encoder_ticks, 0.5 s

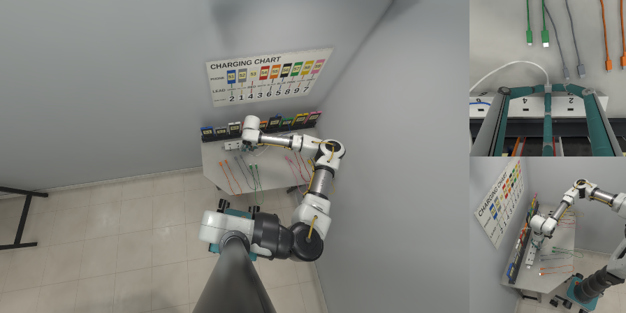R joints 80 23 -100 108 76 -80 7, 501 19 39, 0 0 -100, 18 98 0, 13, tips 0 -14 198, 13 8 199, -9 5 198. Torso joints 431. Base. Camera 39 6 1080, 35 7 -93, 20 -98 0
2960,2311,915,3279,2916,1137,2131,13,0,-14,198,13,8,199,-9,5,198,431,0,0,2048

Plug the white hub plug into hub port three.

2957,2346,901,3356,2793,1168,2194,0,0,-10,197,9,3,197,-8,5,198,431,0,0,2048
